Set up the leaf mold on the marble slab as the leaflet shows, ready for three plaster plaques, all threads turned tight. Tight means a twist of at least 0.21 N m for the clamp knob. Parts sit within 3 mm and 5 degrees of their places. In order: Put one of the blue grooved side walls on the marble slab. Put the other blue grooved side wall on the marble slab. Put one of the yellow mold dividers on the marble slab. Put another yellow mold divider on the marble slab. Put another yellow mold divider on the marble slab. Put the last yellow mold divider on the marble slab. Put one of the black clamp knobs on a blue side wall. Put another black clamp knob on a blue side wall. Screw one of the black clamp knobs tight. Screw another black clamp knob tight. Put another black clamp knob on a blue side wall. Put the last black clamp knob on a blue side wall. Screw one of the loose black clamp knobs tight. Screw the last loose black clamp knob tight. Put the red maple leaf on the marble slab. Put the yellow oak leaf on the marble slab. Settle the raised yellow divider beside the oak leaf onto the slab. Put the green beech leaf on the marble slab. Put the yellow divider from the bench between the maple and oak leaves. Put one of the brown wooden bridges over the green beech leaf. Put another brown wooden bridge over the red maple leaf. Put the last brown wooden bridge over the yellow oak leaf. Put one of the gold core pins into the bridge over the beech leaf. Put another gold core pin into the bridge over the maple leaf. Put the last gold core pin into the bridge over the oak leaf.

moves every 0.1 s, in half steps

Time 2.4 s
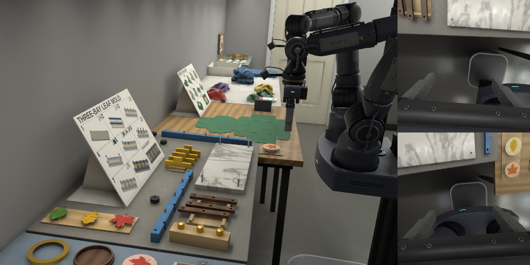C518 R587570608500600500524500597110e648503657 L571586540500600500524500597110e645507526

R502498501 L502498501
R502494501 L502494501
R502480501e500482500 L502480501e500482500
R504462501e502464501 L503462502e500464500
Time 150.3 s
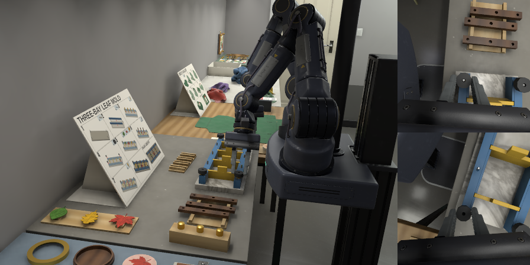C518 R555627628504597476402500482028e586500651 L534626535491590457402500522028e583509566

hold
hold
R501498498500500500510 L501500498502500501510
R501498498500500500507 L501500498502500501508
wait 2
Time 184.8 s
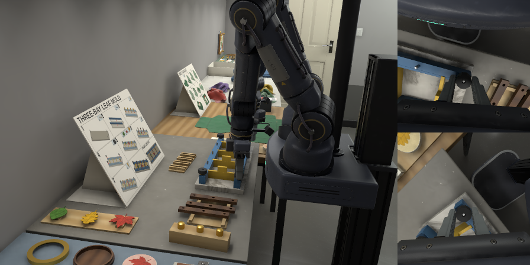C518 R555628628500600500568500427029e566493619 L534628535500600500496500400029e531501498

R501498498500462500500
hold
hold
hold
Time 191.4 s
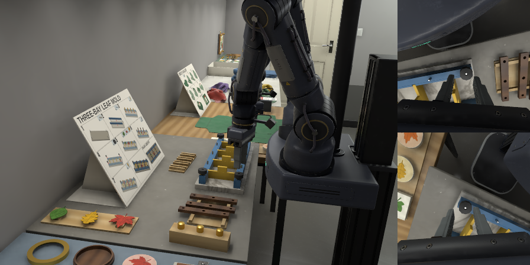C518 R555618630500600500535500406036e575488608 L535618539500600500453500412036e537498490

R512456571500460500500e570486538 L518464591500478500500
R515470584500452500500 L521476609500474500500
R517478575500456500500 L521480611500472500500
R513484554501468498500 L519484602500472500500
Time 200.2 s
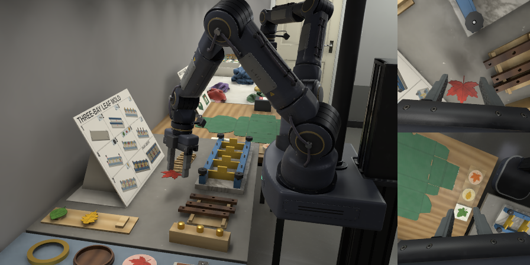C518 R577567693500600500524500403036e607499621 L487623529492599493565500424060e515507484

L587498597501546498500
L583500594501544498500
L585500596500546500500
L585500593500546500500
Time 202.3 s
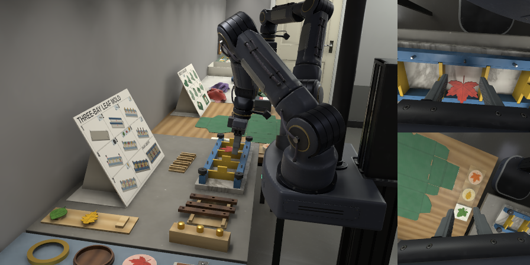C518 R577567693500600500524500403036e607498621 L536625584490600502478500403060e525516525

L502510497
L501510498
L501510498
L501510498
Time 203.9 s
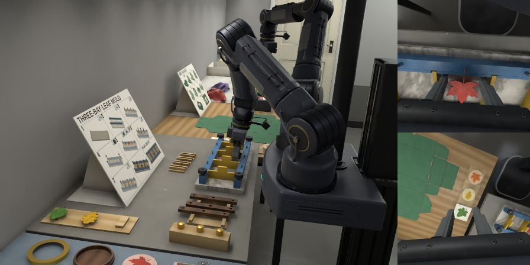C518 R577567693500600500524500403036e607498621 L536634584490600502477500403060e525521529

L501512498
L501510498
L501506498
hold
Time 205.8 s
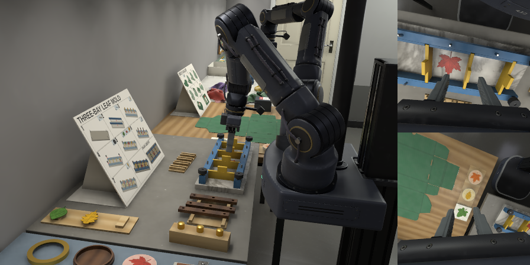C518 R577567693500600500524500403036e607498621 L527619573491600501492500400054e522510513

L414500396501458498500
L417500399498460499500
L414500396498458499500
L414498399500456497500
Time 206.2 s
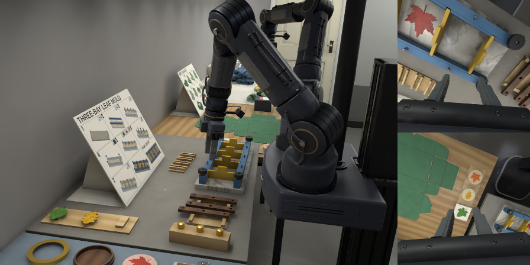C518 R577567693500600500524500403036e607499621 L511619555492600499518500402054e518507497

L414498399500456497500
L413498400501452498500
L415498402500446500500
L416498400500442500500
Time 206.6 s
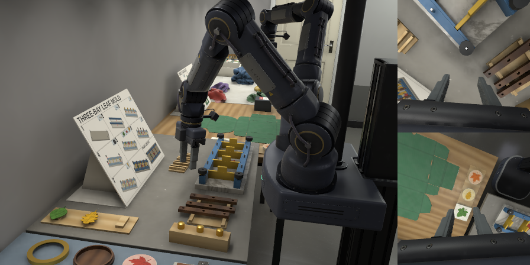C518 R577567693500600500524500403036e607499621 L491619532495600497554500416054e516506482

L415498402501440498500
L413498400501438498500
L412498402503436500500
L411498409503434500500
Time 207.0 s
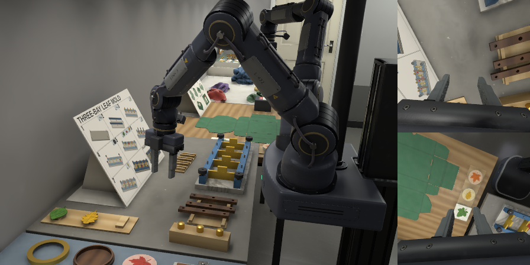C518 R577567693500600500524500403036e607499621 L475619515497600496581500442054e514508472

L407498408501432498500
L403498416501452498500
L397500418503472500500
L391500429504488501500
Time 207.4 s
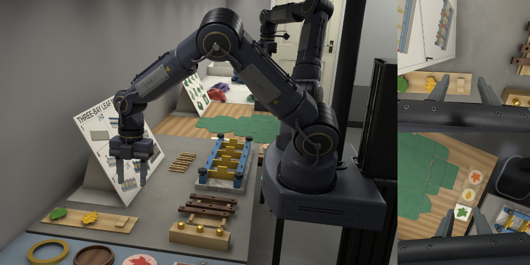C518 R577567693500600500524500403036e607499621 L452619495500600498598499480054e508515467

L391504441
L400514452502500501500
L417526463502500501500
L447538476502500501500
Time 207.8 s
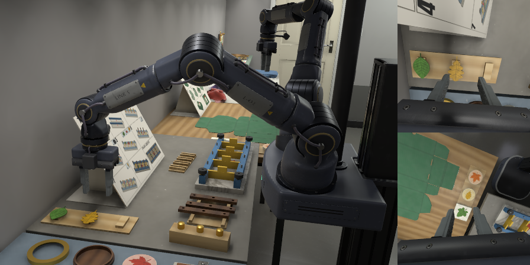C518 R577567693500600500524500403036e607499621 L432622486501600500598499482054e499529465

L473544489
L492530497
L498512499
hold
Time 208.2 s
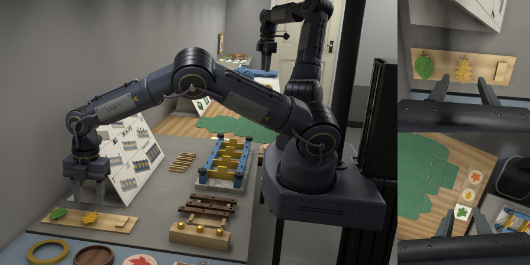C518 R577567693500600500524500403036e607499621 L428628484500600500598500482054e496535466

hold
L503522500
L503544500
L502556497
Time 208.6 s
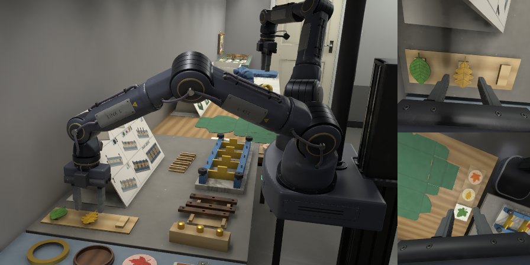C518 R577567693500600500524500403036e607499621 L428634484500600500598500482054e495537466

L500546497
L502530497
hold
hold
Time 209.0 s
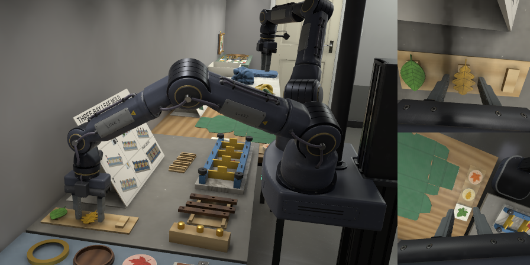C518 R577567693500600500524500403036e607499621 L428640484500600500598500482054e493541466

L501498498500500500495
hold
hold
L503498500
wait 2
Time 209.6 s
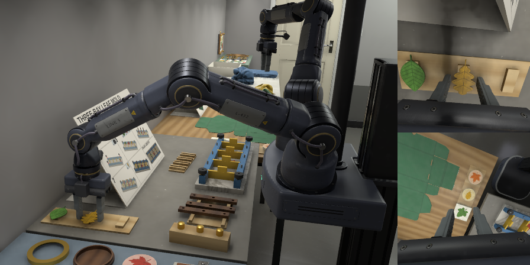C518 R577567693500600500524500403036e607499621 L428639484500600500598500482049e493541466

hold
hold
L501498498500500500496
hold
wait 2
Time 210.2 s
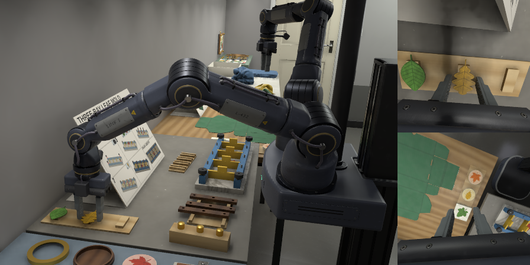C518 R577567693500600500524500403036e607499621 L428639484500600500598500482045e493541466

L501466498
L507432501502502501500
L529412505502508501500
L557420512500518500500
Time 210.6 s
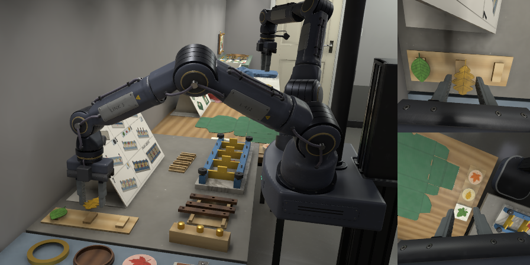C518 R577567693500600500524500403036e607499621 L432626485500600500598500478045e497533465

L588444524500528500500
L609472536501534498500
L617486552501532498500
L608492570500528500500
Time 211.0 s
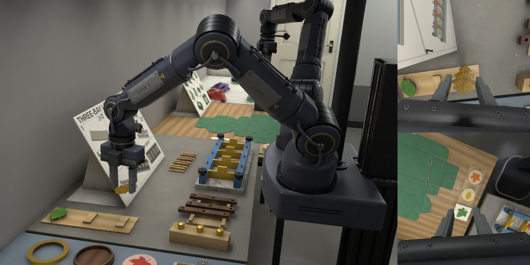C518 R577567693500600500524500403036e607499621 L450621491500600500592501460045e508517462

L597496587500530500500
L592500596498534499500
L584500597498540499500
L581500600501544498500
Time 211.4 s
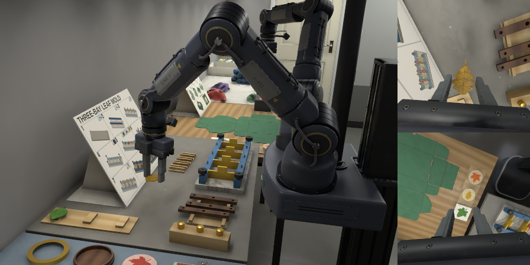C518 R577567693500600500524500403036e607499621 L471620513499600499577500436045e512511469

L579500603501546498500
L574502602500542500500
L574502607500540500500
L571502607501538498500
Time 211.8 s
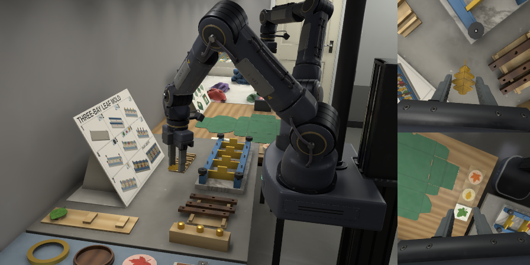C518 R577567693500600500524500403036e607499621 L486621535500600499555500416045e512510480

L571502607501538498500
L571502607500536500500
L571502607502536501500
L569502609503540500500
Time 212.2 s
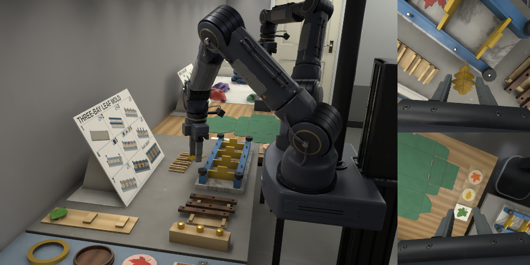C518 R577567693500600500524500403036e607499621 L499622554500600500534500406045e512512496

L568502607501542498500
L571502607500544500500
L571502607502544501500
L568502607502542501500
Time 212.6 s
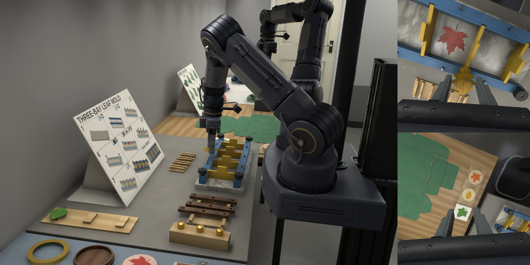C518 R577567693500600500524500403036e607498621 L515622580500600500500500400045e514518513

L568502607500532500500
L568502605500520500500
L569500603503516500500
L559502590503516500500
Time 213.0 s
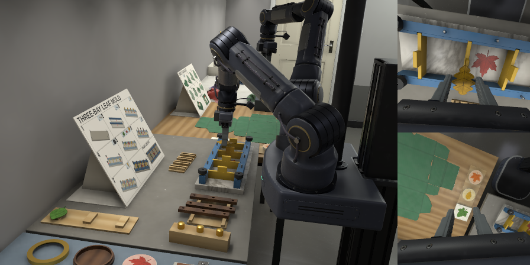C518 R577567693500600500524500403036e607498621 L529623601500600500484500401045e521526531

L543508568500514500500
L531514545500508500500
L517510521
hold
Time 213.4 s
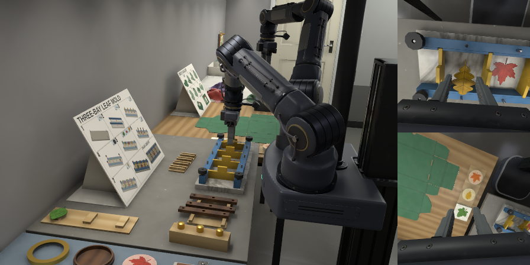C518 R577567693500600500524500403036e607498620 L534625610500600499478499402045e526532539

hold
hold
hold
hold
L501520498502502501500
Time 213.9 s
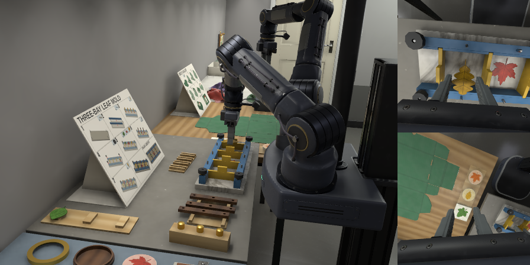C518 R577567693500600500524500403036e607498621 L534625610500600500479500402045e526532539

L501540498
L501550498
L500542497
L500532497
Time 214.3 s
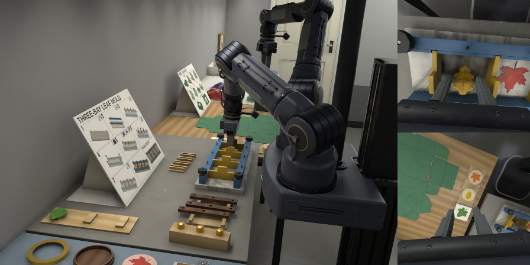C518 R577567693500600500524500403036e607498621 L534635610500600500478500402045e526537542

L501520498
L503510500
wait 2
L502498497500500500507
hold
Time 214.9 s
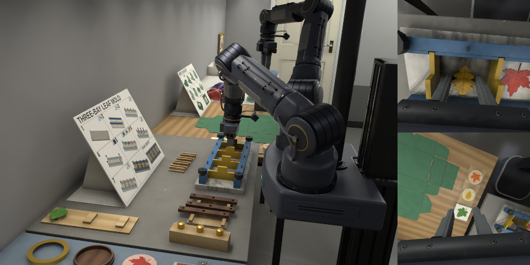C518 R577567693500600500524500403036e607498621 L534637610500600500478500403045e526538543

hold
hold
hold
hold
L501464498
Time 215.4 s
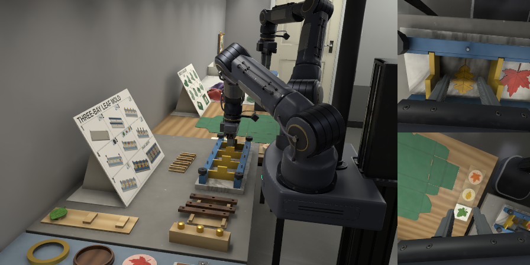C518 R577567693500600500524500403036e607498621 L534637610500600500478500402052e526538542

L498428496500498500540
L494410485500490500540
L483422466500478500530
L460450428498454499500
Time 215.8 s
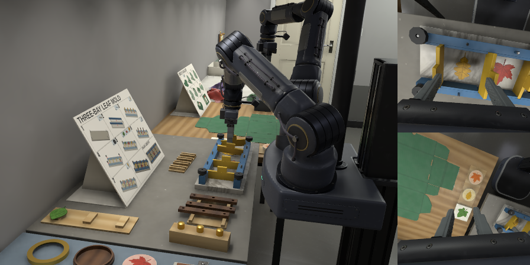C518 R577567693500600500524500403036e607498620 L533622607500600501488501401088e525529537

L435470392497432500500
L425488379500418500500
L430502383500418500500
L433502388498420499500
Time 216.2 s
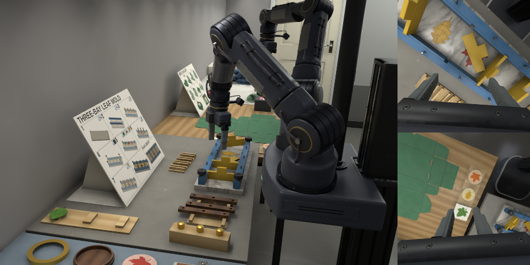C518 R577567693500600500524500403036e607498620 L517620583500600501543501410096e520517521

L428500384498418499500
L427498383498416499500
L428498384499416502500
L431498387499418502500
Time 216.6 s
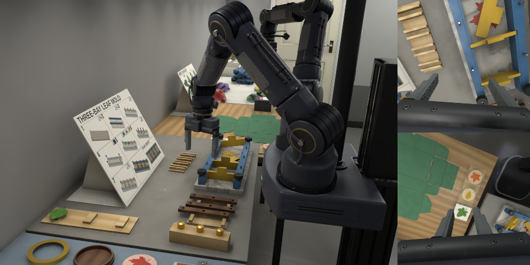C518 R577567693500600500524500403036e607498621 L502620561500600500586501449096e518509505

L430498388500420500500
L427500386500418500500
L429500387500422500500
L430498388500424500500
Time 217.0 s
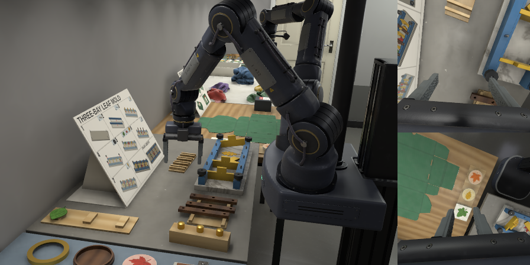C518 R577567693500600500524500403036e607499621 L489620541500600501600500497096e518506493

L430498386498422499500
L430498386500422500500
L431500387500422500500
L430498383500420500500
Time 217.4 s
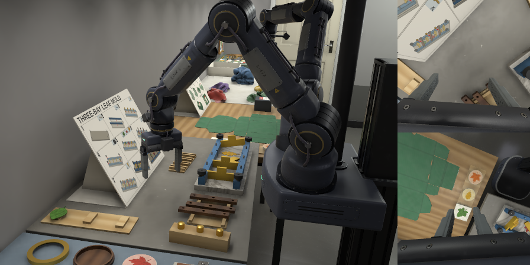C518 R577567693500600500524500403036e607499621 L472620515500600501582499557096e517505483

L431500387500424500500
L431498387499424502500
L433500388499426502500
L440506399500430500500
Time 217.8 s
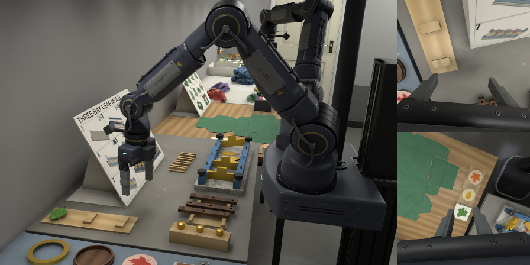C518 R577567693500600500524500403036e607499621 L458620492500600500541500591096e514508476

L450516415500438500500
L468530441500460500500
L484538469
L494528485
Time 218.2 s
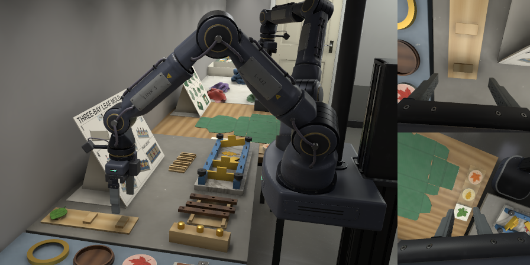C518 R577567693500600500524500403036e607499621 L451626482501600500518499598096e509514473

hold
L501498498499500502500
hold
hold
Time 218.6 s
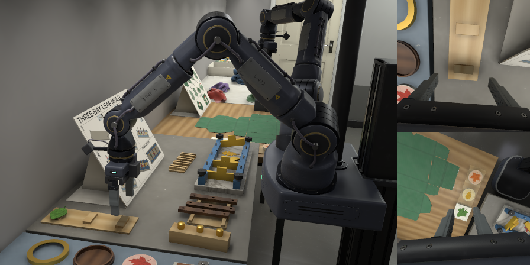C518 R577567693500600500524500403036e607499621 L451626482500600500518500598096e508514474

L501500498
L501504498
L501508498
L501512498
L501512498
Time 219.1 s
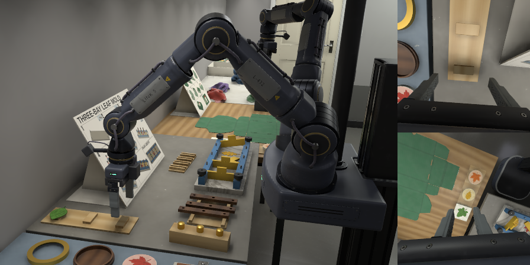C518 R577567693500600500524500403036e607499621 L451628482500600500518500598096e507515474

L501512498
L501510498
L501512498
L501510498
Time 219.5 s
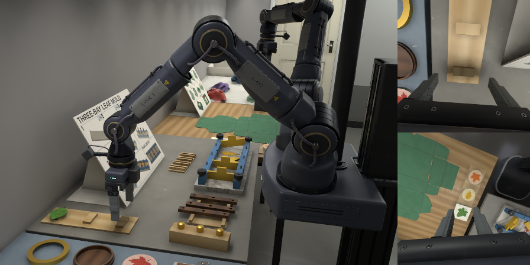C518 R577567693500600500524500403036e607499621 L451631482500600500518500598096e506517474

L503510500
L503510500
L501512498
L501512498
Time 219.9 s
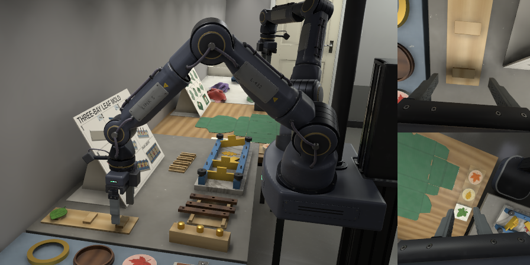C518 R577567693500600500524500403036e607499621 L451633482500600500518500598096e505518474

L501512498
L502510497
L502510497
L501512498
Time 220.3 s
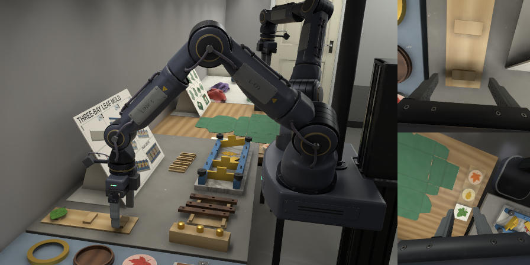C518 R577567693500600500524500403036e607499621 L451635482500600500518500598096e504519474

L501512498
L501512498
L501510498
L501510498
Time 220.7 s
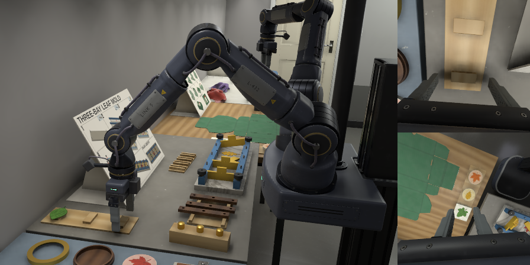C518 R577567693500600500524500403036e607499621 L451638482500600500518500598096e503521475

L501510498
L501512498
L501512498
L501510498
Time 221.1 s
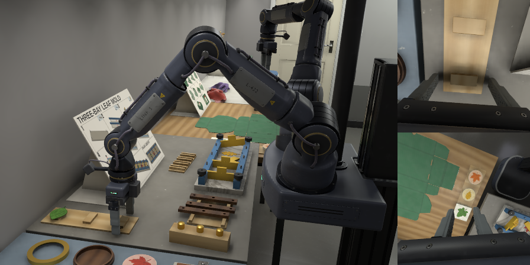C518 R577567693500600500524500403036e607499621 L451641482500600500518500598096e502523475

L503506500
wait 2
L501498498500500500495
hold
L501498498500500500495
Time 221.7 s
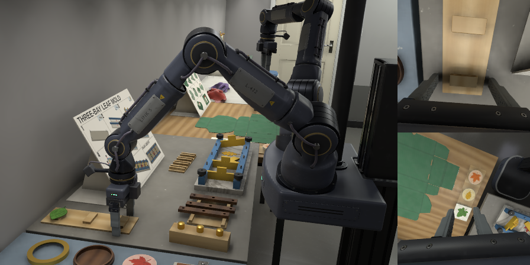C518 R577567693500600500524500403036e607499621 L451642482500600500518500598096e501523475

L501500498
L501500498502500501495
L501500498502500501495
hold
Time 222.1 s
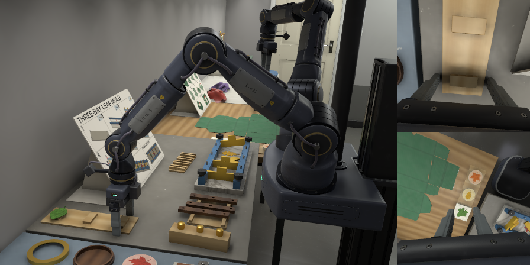C518 R577567693500600500524500403036e607499621 L451642482500600500518500598089e501523474

L501498498500500500495
L501498498500500500495
L501498498500500500495
L501498498500500500495
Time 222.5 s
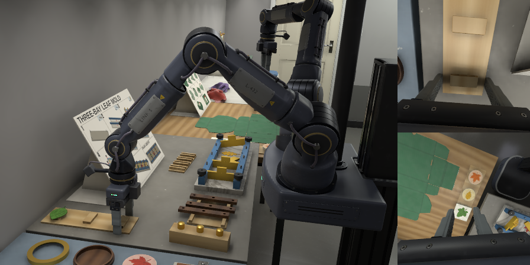C518 R577567693500600500524500403036e607499621 L451642482500600500518500598080e501523475

hold
hold
L501500498500500500495
hold
L502500497500500500504
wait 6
L512500494
L523500493
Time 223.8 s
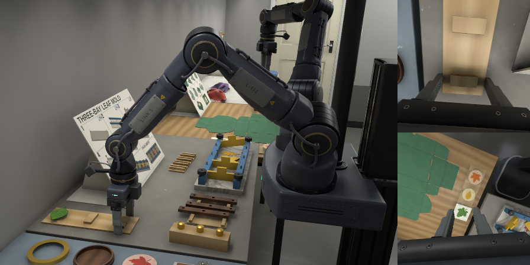C518 R577567693500600500524500403036e607499621 L452642481500600500518500598079e502523474

L532500492
L531500494
L529500492
L526500493
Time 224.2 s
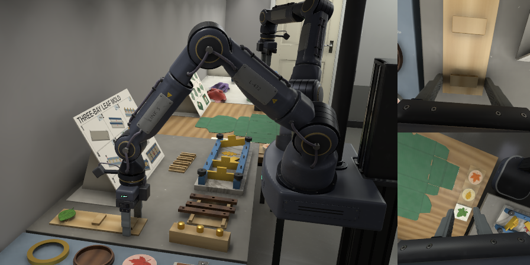C518 R577567693500600500524500403036e607499621 L457642480499600500518500598079e504520473

L519500495
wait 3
L502500497500500500517
hold
hold
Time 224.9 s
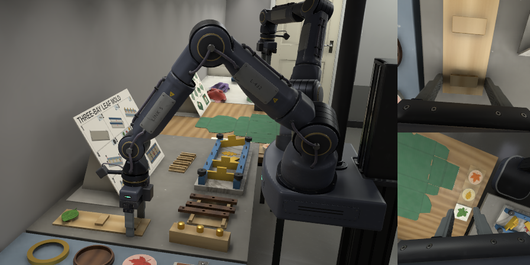C518 R577567693500600500524500403036e607499621 L460642480499600500518500598079e504519473

hold
L501500498
hold
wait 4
L500498500
